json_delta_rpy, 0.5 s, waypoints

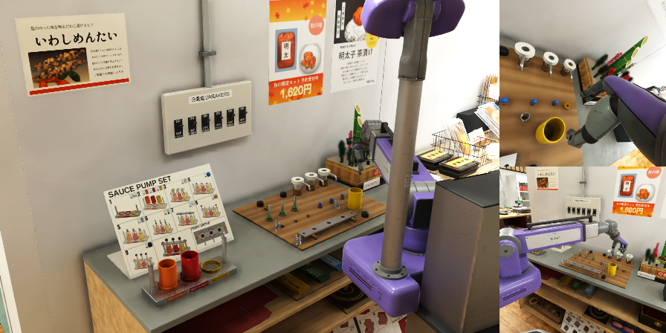R 668 -206 181, 0 0 -100, 95 -31 0, 69, tips 15 5 122, 24 90 123, 6 90 123, -8 31 78, -18 32 70. Base. Camera -939 933 925, 86 -35 -36, -38 -92 0

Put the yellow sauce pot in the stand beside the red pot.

{"arm": {"position": {"x": -30.1, "y": 22.9, "z": -23.3}, "grip": 0.75, "thumb": {"thumb_x": 0.5, "thumb_y": -0.5, "thumb_z": 0.3}, "index": {"index_x": -0.1, "index_y": -0.5, "index_z": 0.3}, "middle": {"middle_x": 0.0, "middle_y": 0.2, "middle_z": 0.0}, "ring": {"ring_x": 0.0, "ring_y": -0.1, "ring_z": -0.4}, "little": {"little_x": 0.1, "little_y": 0.2, "little_z": 0.5}}, "base": {"forward": 0.1, "left": -0.1, "turn_left": 0.0}}
